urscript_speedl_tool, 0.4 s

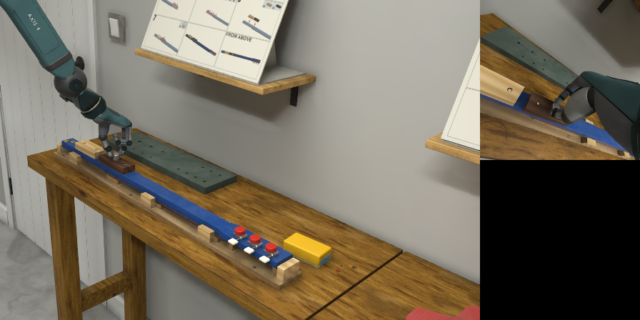R -297 586 1385, -2 100 2, 85 1 53, 5, tips 15 33 124, 16 61 125, 7 45 69. Base. Camera 1547, 2 39 92, 100 -5 0

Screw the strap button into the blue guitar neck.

speedl(in_tool([0.000, 0.000, 0.000, 0.00, 0.00, 0.00]), a=5)
rq_move(222)
set_thumb([-0.016, -0.045, 0.010])
set_index([-0.002, 0.041, 0.010])
set_middle([0.000, 0.000, 0.000])
set_base([0.000, 0.000, 0.000])
